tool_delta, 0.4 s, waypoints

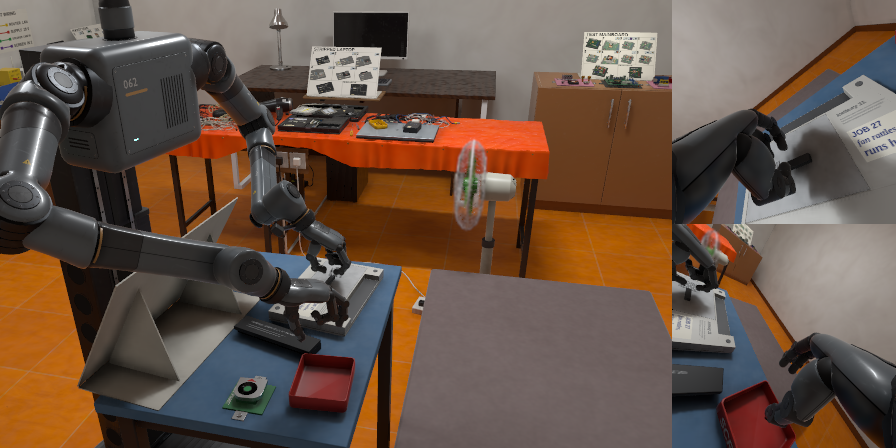R -45 651 940, 19 98 8, 88 -21 42, 59, tips 17 9 124, 27 84 125, 6 85 125, -13 40 66. L -26 728 1278, 6 100 0, -98 6 17, 7, tips 17 -30 107, 25 -63 109, 6 -44 75, -13 -40 67. Base. Camera 1558, -1 42 91, 100 2 0

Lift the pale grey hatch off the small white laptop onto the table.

R500500500500500500499t500499500i500500500m500500500r500500500 L501502524500500500499t500500500i500500500m500500501r500501500 B500500500
